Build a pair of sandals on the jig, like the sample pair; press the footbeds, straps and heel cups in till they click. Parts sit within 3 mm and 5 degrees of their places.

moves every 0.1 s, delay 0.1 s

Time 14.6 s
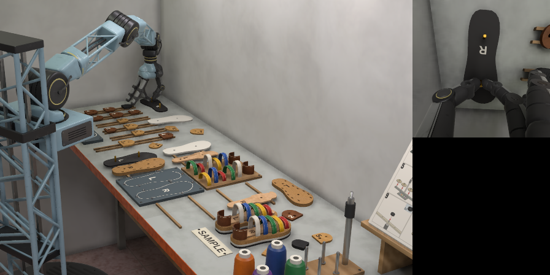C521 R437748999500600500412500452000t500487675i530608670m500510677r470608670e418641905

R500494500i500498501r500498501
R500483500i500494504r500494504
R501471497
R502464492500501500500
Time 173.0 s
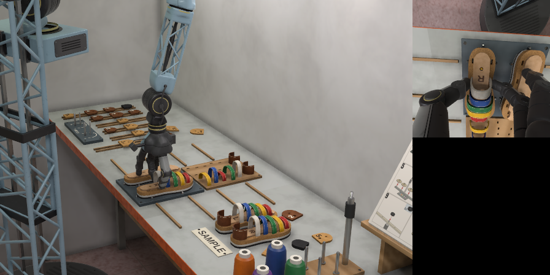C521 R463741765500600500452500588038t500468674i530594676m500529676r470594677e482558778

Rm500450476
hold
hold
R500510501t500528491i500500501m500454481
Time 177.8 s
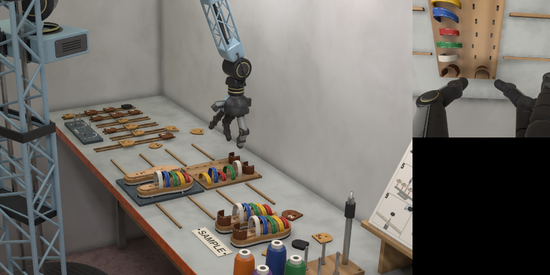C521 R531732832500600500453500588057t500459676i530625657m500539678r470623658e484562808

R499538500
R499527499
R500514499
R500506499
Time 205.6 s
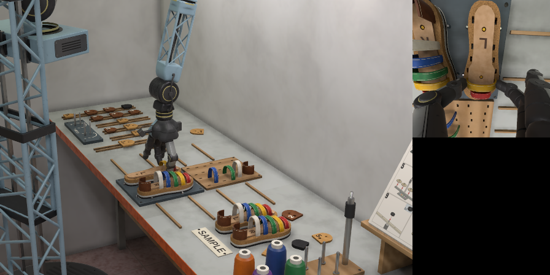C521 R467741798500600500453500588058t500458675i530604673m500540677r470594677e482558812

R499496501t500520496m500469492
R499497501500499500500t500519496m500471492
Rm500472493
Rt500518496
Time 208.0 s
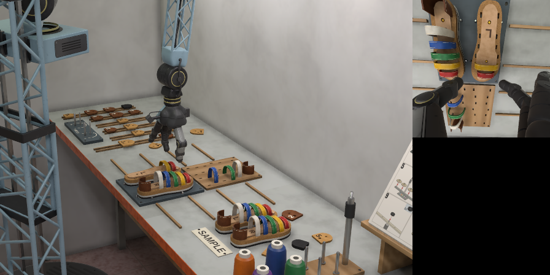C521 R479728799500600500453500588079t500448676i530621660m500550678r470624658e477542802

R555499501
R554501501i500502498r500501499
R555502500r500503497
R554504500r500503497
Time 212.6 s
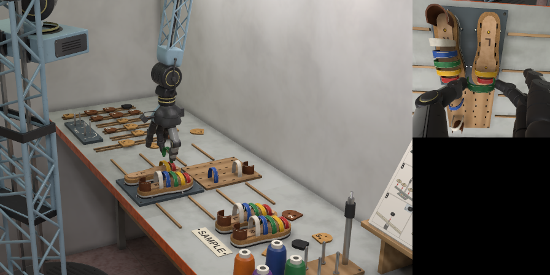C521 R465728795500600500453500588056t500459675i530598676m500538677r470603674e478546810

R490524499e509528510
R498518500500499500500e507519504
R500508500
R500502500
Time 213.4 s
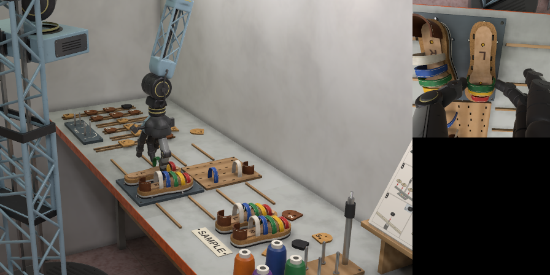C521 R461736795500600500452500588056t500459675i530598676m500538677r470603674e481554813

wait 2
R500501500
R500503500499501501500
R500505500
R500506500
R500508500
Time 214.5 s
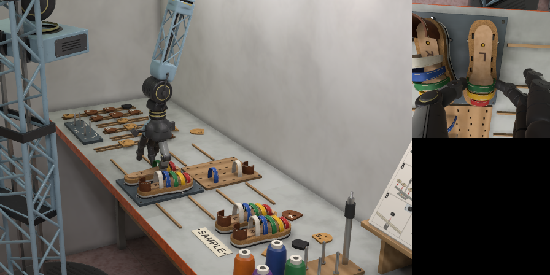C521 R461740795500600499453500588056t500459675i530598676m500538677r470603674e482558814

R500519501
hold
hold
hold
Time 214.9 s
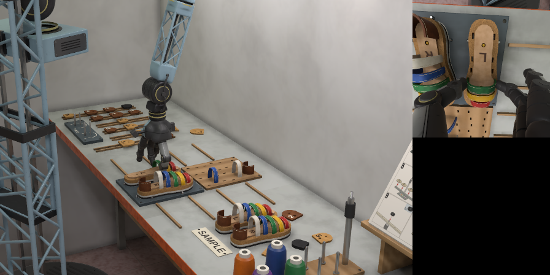C521 R461741795500600499453501588056t500460674i530598676m500539675r470603674e482559815

R500510501t500532491m500452483
R500503501t500529493m500456486
R500499501t500527494m500459488
R500496501t500526494m500461489
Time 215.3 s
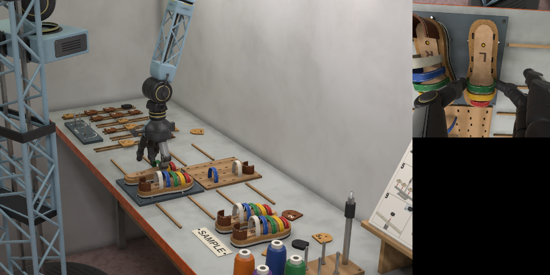C521 R461740795500600499453501588056t500459675i530598676m500539677r470603674e482558814

R500496500t500525494m500463489
Rt500524494
Rm500464488
R500499500500501500500m500465489
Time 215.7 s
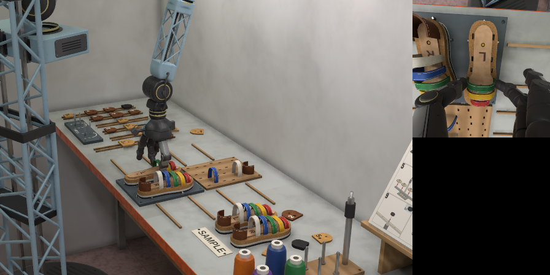C521 R461739795499600499453500588056t500459675i530598676m500539677r470603674e482557814

Rt500523494
Rt500523495
hold
hold
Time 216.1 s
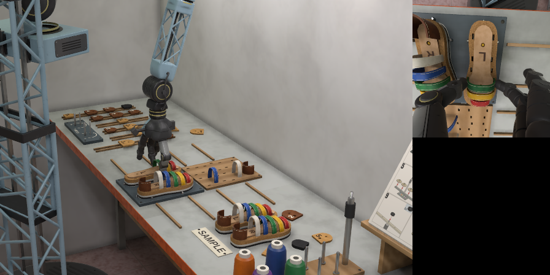C521 R461739795499600499454500589057t500459675i530598676m500539677r470603674e482557814

R500501500t500512498m500482496r500503498
R500502500t500500499m500499500r500501500
R500502500m500501500
Rt500499500
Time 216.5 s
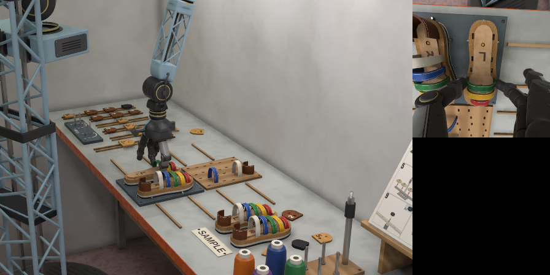C521 R461740795499600499453500589059t500457675i530598676m500540678r470602674e482557814

Rm500501500r500500501
R500500500t500499500i500502499
R500498500t500496500i500505497m500504500r500504498
R500495500t500491500i500514491m500509500r500510493
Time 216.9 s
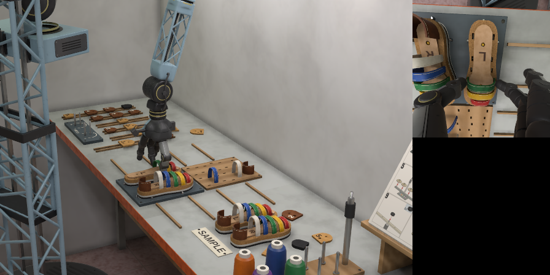C521 R461740795499600499453500589062t500456675i530599675m500542678r470603673e482557814

R500484500t500493500i500519487m500508500r500512492
R502473500i500516489m500504500r500516488
R512471499i500512491
R523477498i500508494r500508494
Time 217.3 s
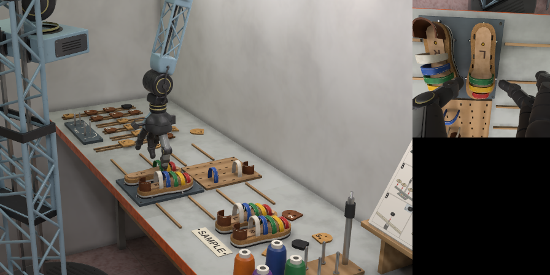C521 R462732795500600499454500589076t500449675i530618663m500549678r470615665e480551813

R538488497i500505496r500505496
R548495496i500503498r500505496
R553502496r500505496
R554504495501499500500
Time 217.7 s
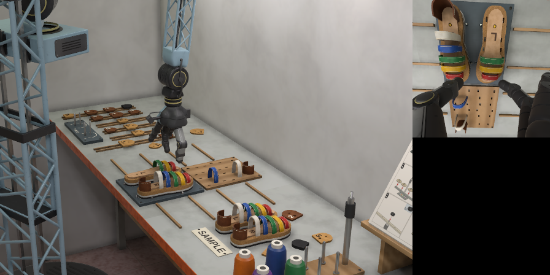C521 R477728794499600499454500589077t500449675i530624658m500549678r470622660e478542803

R553507496i500501499
R552509495500500499500
R549514497500500499500
R545519498
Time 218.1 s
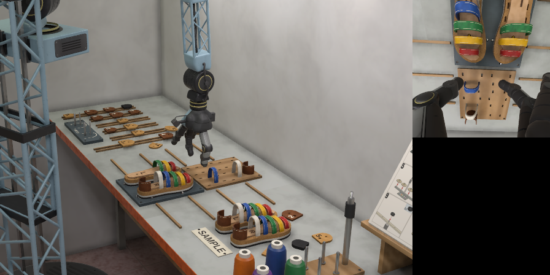C521 R499731793499600499453500588077t500449675i530625657m500549678r470624657e479546788

R531526498
R517530498
R505529500
R501523500
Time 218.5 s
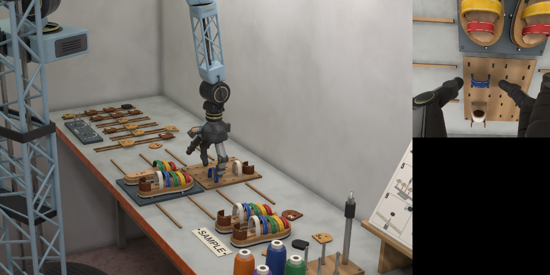C521 R510741792499600500453500588077t500449675i530625657m500549678r470625657e483558782

R499513500
R500505501
hold
hold
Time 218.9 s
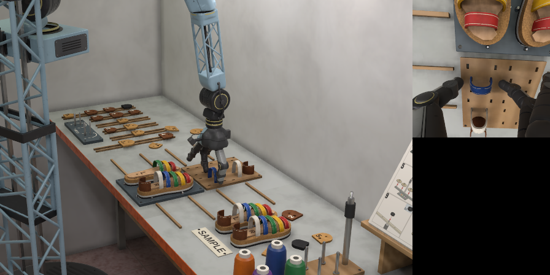C521 R510746792500600500453500588077t500449675i530625657m500549678r470625657e484564783

hold
R500501500t500502500m500498500
Rt500505500m500495500
R500501500
Rt500505500m500495500
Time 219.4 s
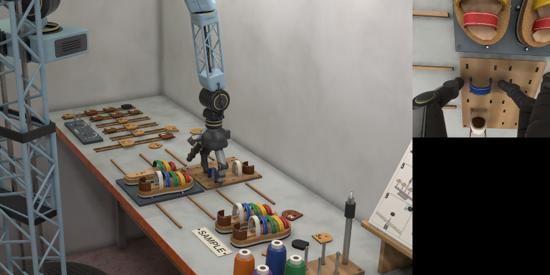C521 R510746792500600500453500588072t500451675i530625657m500546678r470625657e484564783

Rt500505500m500495500
R500500500t500505500m500495500
Rt500505500m500495500
Rt500504500m500495500
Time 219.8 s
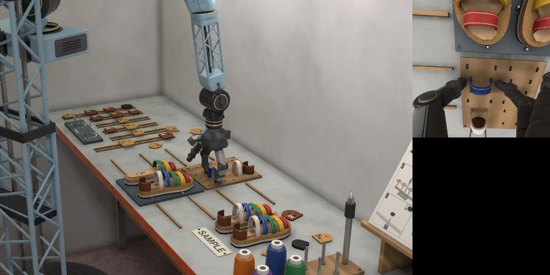C521 R510747792500600500453500588061t500457675i530625657m500541678r470625657e485564783

Rt500505500m500495500
Rm500495500
Rt500504500m500495500
Rt500504500m500495500
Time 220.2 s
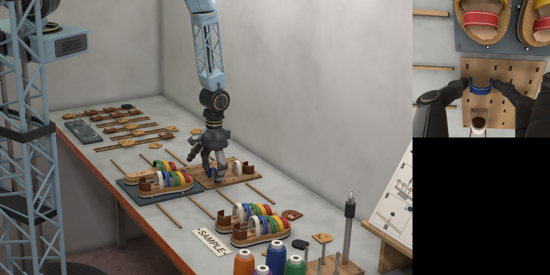C521 R510747792500600500453500588050t500461676i530625657m500535678r470625657e485564783

Rt500504500m500495500
Rt500506499i500499501m500491498r500499501
Rt500519495i500495504m500471490r500495504
R500499500t500531489i500493506m500454479r500493506
R500494500t500534487i500493506m500451475r500493506
R499488500t500536486i500492506m500450474r500492506
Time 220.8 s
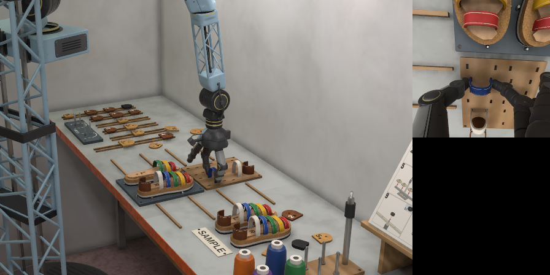C521 R510746792500600500453500588043t500464675i530619661m500531678r470619661e484563783

R496480500i500492506r500492506
R491475500t500535487i500492506r500492506
R478471501i500492505r500492505
R463473501i500493505r500493504
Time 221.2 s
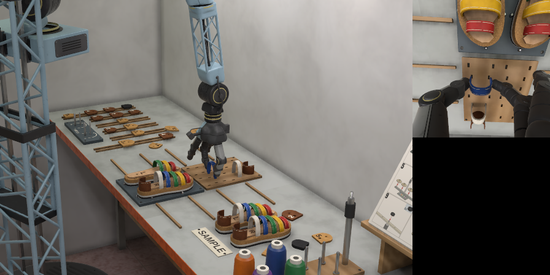C521 R508738792500600500453500588043t500465675i530611668m500531677r470611668e482554784

R452478501
R449482500i500496502r500494503
R448486500i500502499r500494503
R448487500i500502498r500494503
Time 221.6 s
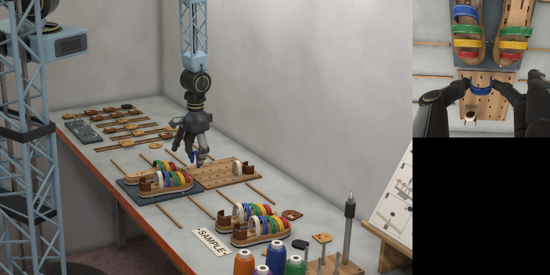C521 R492730792500600500453500588043t500465675i530604673m500531677r470604672e479545791

R447488501i500499500r500495502e495489525
R448489501
R449494500i500495503r500496501
R452501500i500495503r500498501
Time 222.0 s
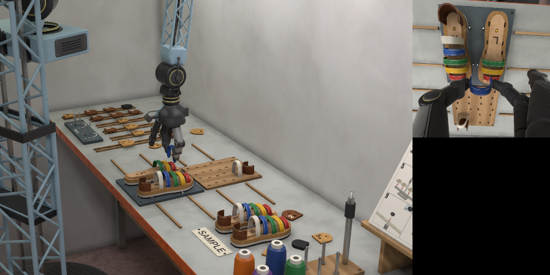C521 R471725792500600500453500588043t500465675i530604672m500531677r470596675e477540802

R465511501
R479520500
R492526500
R498526500
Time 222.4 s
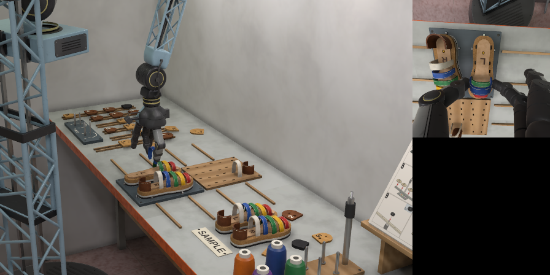C521 R456728792500600500453500588043t500465675i530599675m500531677r470595676e479547811

R500518501
R500508500
R500502500
hold
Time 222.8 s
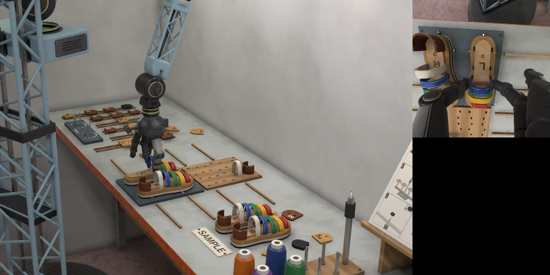C521 R456736792500600500453500588043t500465675i530599675m500531677r470595676e482555813

hold
R500500500
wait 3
R500501501501501500500
R499503501
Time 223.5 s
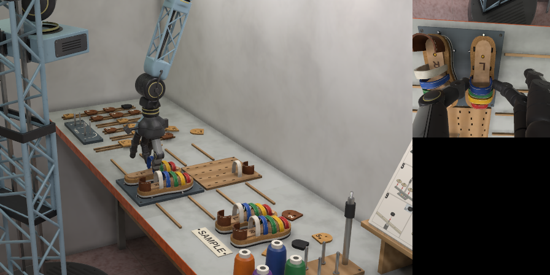C521 R455736792500600500453500588043t500465675i530599675m500531677r470595676e482556812

R499505500
R500506500
R500507500
R500509500
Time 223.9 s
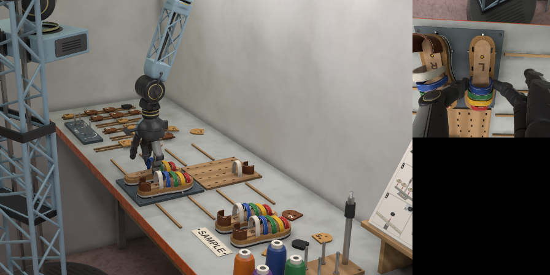C521 R455738792500600501453499588043t500465675i530599675m500531677r470595676e483558812

R500511500
R500512500
R500515500
R500517501
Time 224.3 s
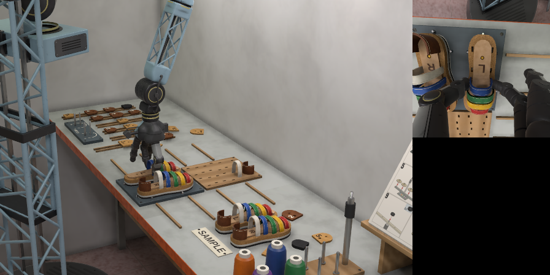C521 R455740792500600500453500588043t500466675i530599675m500531677r470595676e483560813

R500517501
hold
hold
R500509501t500529490i500500499m500453481e502509493
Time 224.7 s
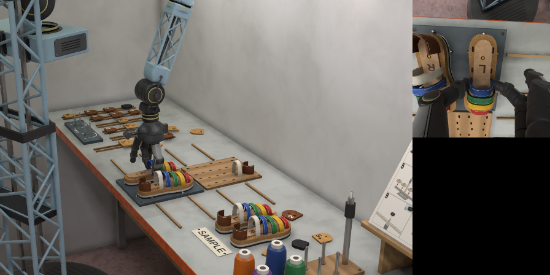C521 R455741791500600500453500588043t500467674i530599675m500532676r470595676e483561814

R500503501t500527492m500457484
R500499501t500525493i500499500m500460485
R500496501t500524493i500496501m500462486
R500496501t500523494m500463487
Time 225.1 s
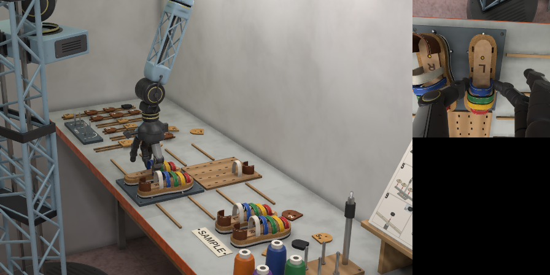C521 R455740792500600500453500588043t500466675i530598675m500532677r470595676e483560812

Rm500464487
Rt500522493m500465487
Rt500522493m500466487
Rm500466488
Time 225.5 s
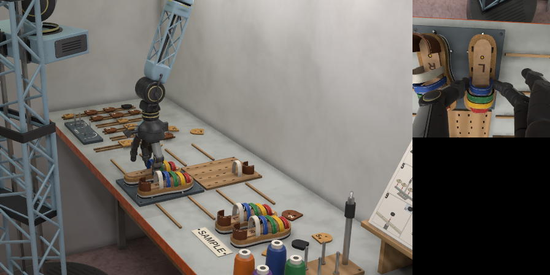C521 R455739792500600501453499588043t500465675i530594676m500532678r470595676e483559812

Rm500467488
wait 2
R500501500t500511497m500483495
R500503500t500499500m500499500
Rm500501500
hold
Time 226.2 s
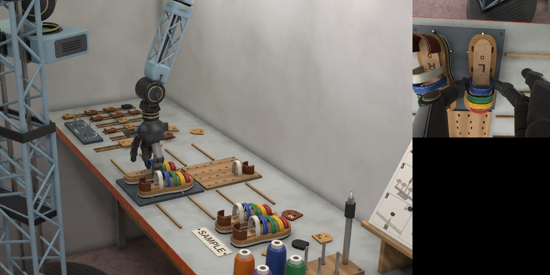C521 R455740792500600500453499588046t500464675i530594676m500533678r470595676e483559812

Rt500499500
Ri500502499m500501500r500502499
R500499500t500495500i500506498m500505500r500506497
R500495500t500491500i500517491m500508500r500516491
R499481500i500520489r500520488
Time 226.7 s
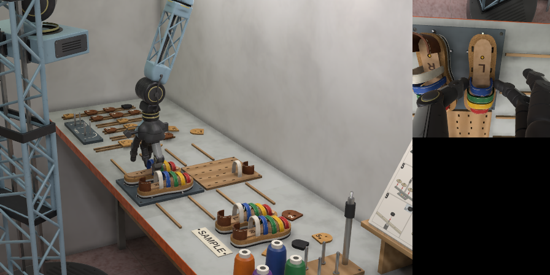C521 R455739792500600501453499588053t500461675i530599674m500537678r470598675e483559812

R500467500t500496500i500519488m500503500r500519487
R507462501i500514490r500514490
R516468502500499500500t500501500i500508493r500509493
R532478504r500505496
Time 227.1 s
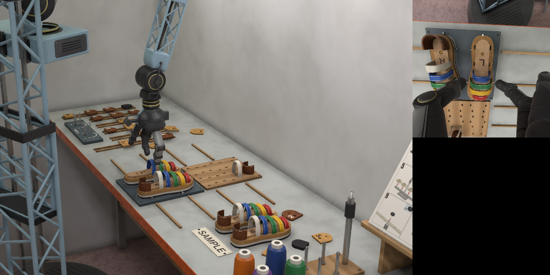C521 R458726792500600501453500588063t500456675i530622660m500541678r470622659e477544809

R547487506i500503497r500503498
R555494508i500503497
R557499508
R557502508
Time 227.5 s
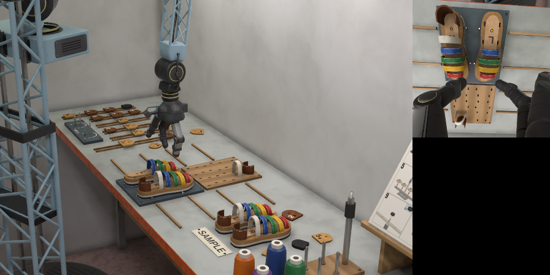C521 R475722795500600500453500588062t500456675i530620661m500541678r470625657e475537802

R557502508i500503497
R557502508
R557502508i500503497
R557502508500500499500i500503497e506515486
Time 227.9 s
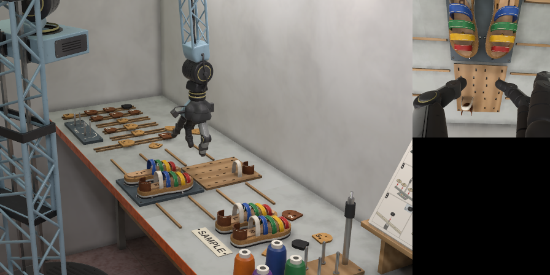C521 R498723799499600500453499588062t500456675i530618663m500541678r470625657e476539791

R557503508i500503497
R556505509
R554510508
R544517506
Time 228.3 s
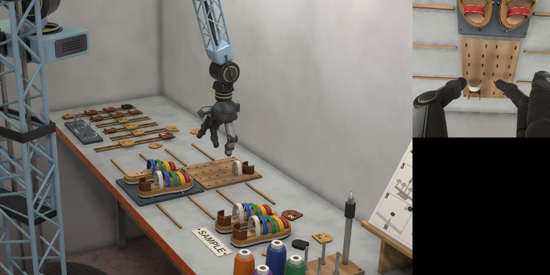C521 R521725802499600500453499588062t500456675i530616665m500541678r470625657e479547785

R531526505
R515535502i500506495
R505541501
R500537500
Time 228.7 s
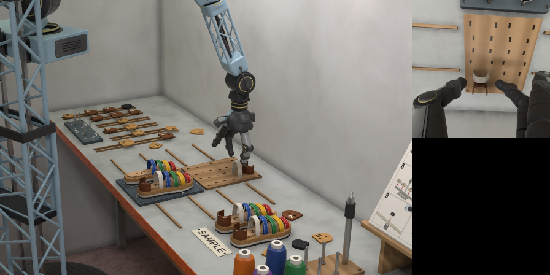C521 R532738804499600500453499588062t500456675i530617663m500541678r470625657e485565784

R499528500i500505496
R499515500i500505496
Ri500505496
R500501500i500504496
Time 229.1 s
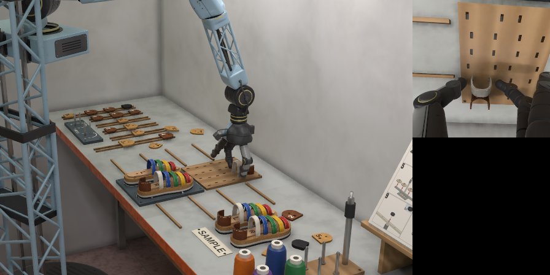C521 R532746804500600500453500588062t500456675i530622660m500541678r470625657e486571785

hold
R500500500i500503497
Ri500505496
hold
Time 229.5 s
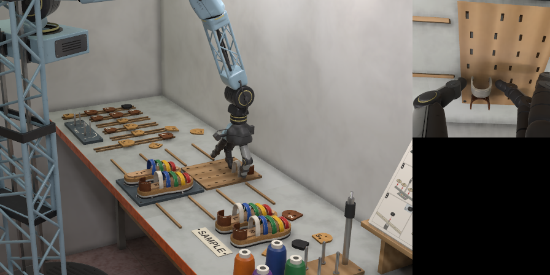C521 R532746804500600500453500588062t500456675i530622660m500541678r470625657e486571785

Rt500503500i500502498m500497500
R499500500t500504500m500495500
R499501500t500504500
Rt500504500m500495500
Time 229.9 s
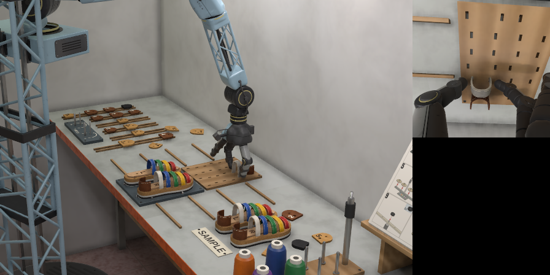C521 R532746804500600500453500588057t500458675i530625657m500538678r470625657e486571785

Rt500504500m500496500
Rt500504500m500496500
Rt500504500m500496500
Rt500504500m500496500
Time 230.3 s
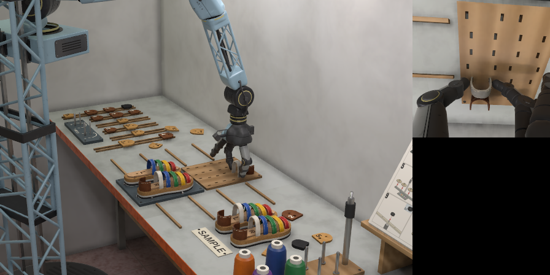C521 R532747804500600500453500588048t500462675i530625657m500534678r470625657e486572785

Rt500504500m500496500
Rt500504500m500496500
Rt500505499i500499501m500490498r500499501
Rt500518494i500494505m500471489r500496503
Rt500530488i500493506m500455478r500493506
Rt500534487i500492506m500452475r500493506
